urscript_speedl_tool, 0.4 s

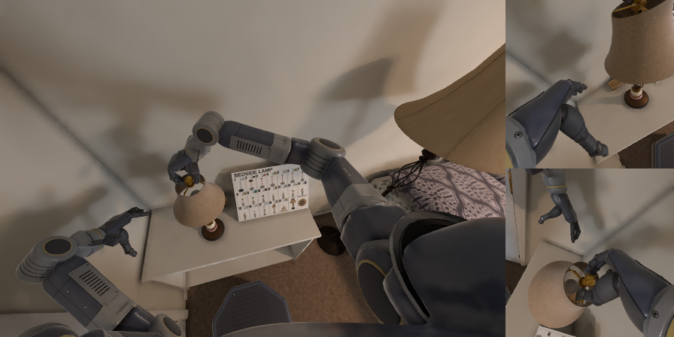R -218 469 334, 1 100 0, -100 1 3, 34, tips 15 22 125, 23 71 125, 6 72 125, -10 41 65, -21 39 59. L -388 593 202, 21 98 3, 14 0 -99, 96, tips 15 22 117, 21 -117 119, 4 -117 119, -12 -117 115, -28 -113 96. Base. Camera 937, 0 77 64, 100 0 0

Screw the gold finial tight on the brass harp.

speedl(in_tool([0.001, 0.000, 0.000, 0.00, -0.02, -1.70]), a=5) # right
rq_move(164) # right
set_thumb([0.000, 0.000, 0.000]) # right
set_index([0.000, 0.000, 0.000]) # right
set_middle([0.000, 0.000, 0.000]) # right
set_ring([0.000, 0.000, 0.000]) # right
set_little([0.000, 0.000, 0.000]) # right
speedl(in_tool([0.000, 0.000, 0.000, 0.00, 0.00, 0.00]), a=5) # left
rq_move(0) # left
set_thumb([0.000, 0.000, 0.000]) # left
set_index([0.000, 0.000, 0.000]) # left
set_middle([0.000, 0.000, 0.000]) # left
set_ring([0.000, 0.000, 0.000]) # left
set_little([0.000, 0.000, 0.000]) # left
set_base([0.000, 0.000, 0.000])
